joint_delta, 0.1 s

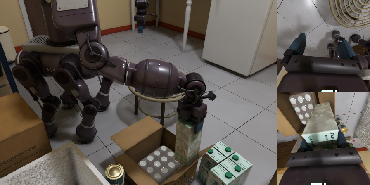R joints 57 48 -2 71 40 -79 -46, 731 -472 461, 5 -3 -100, 77 -64 6, 58. L joints 30 103 -42 135 41 -45 74, 421 395 570, 0 0 -100, 0 -100 0, 94. Torso joints 18. Camera 627 -1106 997, -12 83 -54, 99 15 0

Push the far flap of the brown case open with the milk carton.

R553498489398495542454487 L499500499500499501500500
